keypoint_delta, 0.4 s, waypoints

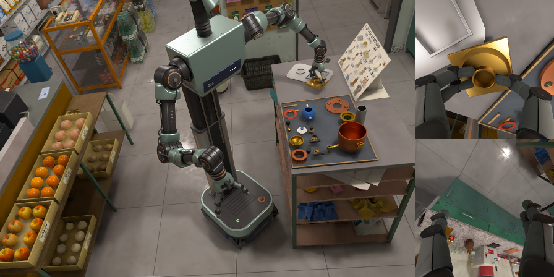R -117 1125 736, 19 96 -22, 77 0 64, 126, tips 0 -75 146, 12 74 147, -12 74 147. L 441 1340 1702, -2 100 1, 42 1 -91, 32, tips 0 25 129, 12 -23 130, -12 -24 130. Base. Camera 2268, -14 70 70, 98 19 0

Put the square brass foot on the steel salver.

R501500500500500501500499501i500500500m500500500 L502499500493500513505500487t500487494i500512495m500512494 B434563466
